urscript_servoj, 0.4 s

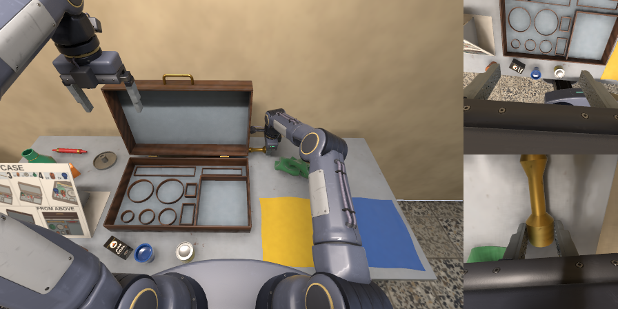R joints 3 82 9 37 -35 58 -77, 695 -173 22, 11 0 -99, 99 2 11, 35. L joints -5 13 3 70 -21 99 5, 448 283 481, 0 0 -100, 0 -100 0, 110. Torso joints 593. Base. Head 0 52. Camera 50 1 800, 62 0 -79, 0 -100 0
servoj([0.0606, 1.4322, 0.1590, 0.6459, -0.6024, 1.0138, -1.3495]) # right
rq_move(173) # right
servoj([-0.0794, 0.2333, 0.0586, 1.2153, -0.3648, 1.7315, 0.0844]) # left
rq_move(0) # left
set_torso([0.593])
set_base([0.000, 0.000, 0.0000])
set_head([-0.0004, 0.9008])

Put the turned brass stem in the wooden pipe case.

servoj([0.0798, 1.4250, 0.1623, 0.6474, -0.5997, 1.0118, -1.3704]) # right
rq_move(187) # right
